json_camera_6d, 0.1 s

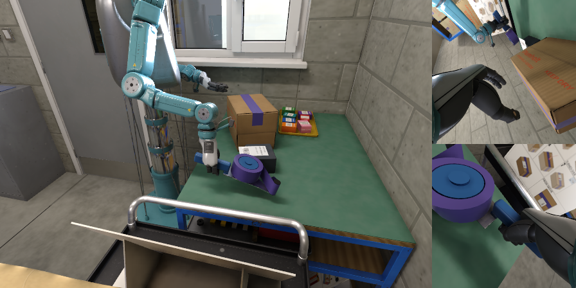R -11 97 893, 5 63 78, -5 78 -62, 0, tips 33 75 98, 21 38 87, 5 36 68. L 43 -280 1169, 98 18 6, 2 -43 90, 70, tips 15 -4 124, 21 -89 125, 4 -90 125. Base. Camera 1409, -3 -87 -49
{"right": {"position": [-0.011, 0.097, 0.893], "rotation": [0.998, 0.005, -0.068, -0.047, 0.779, -0.625], "gripper": 0.000, "thumb": [0.033, 0.075, 0.098], "index": [0.021, 0.038, 0.087], "middle": [0.005, 0.036, 0.068]}, "left": {"position": [0.043, -0.280, 1.169], "rotation": [-0.186, 0.887, 0.422, 0.023, -0.425, 0.905], "gripper": 0.070, "thumb": [0.015, -0.004, 0.124], "index": [0.021, -0.089, 0.125], "middle": [0.004, -0.090, 0.125]}, "base": [0.000, 0.000, 0.000]}

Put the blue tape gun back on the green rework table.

{"right": {"position": [-0.009, 0.111, 0.901], "rotation": [0.995, -0.005, -0.104, -0.061, 0.777, -0.626], "gripper": 0.000, "thumb": [0.026, 0.090, 0.081], "index": [0.020, 0.031, 0.081], "middle": [0.005, 0.039, 0.065]}, "left": {"position": [0.043, -0.280, 1.169], "rotation": [-0.188, 0.887, 0.422, 0.025, -0.425, 0.905], "gripper": 0.070, "thumb": [0.015, -0.004, 0.124], "index": [0.022, -0.088, 0.126], "middle": [0.004, -0.090, 0.125]}, "base": [0.000, 0.000, 0.000]}
